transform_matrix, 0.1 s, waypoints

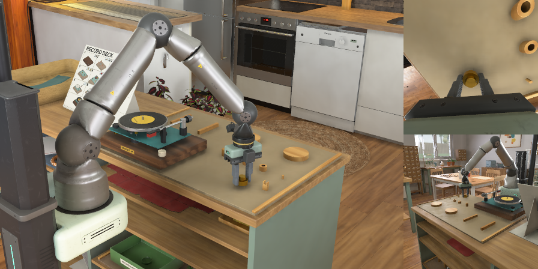R 498 -206 31, 0 0 -100, 94 -34 0, 36. Base. Camera -681 -1052 784, 70 60 -38, 66 -75 1
matrix: 0.342 0.940 0.000 0.498 0.940 -0.342 -0.003 -0.206 -0.003 0.001 -1.000 0.031; gripper: 0.036
base: 0.000 0.000 0.000

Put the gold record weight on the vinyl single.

matrix: 0.338 0.941 0.010 0.501 0.941 -0.338 -0.008 -0.142 -0.004 0.012 -1.000 0.080; gripper: 0.028
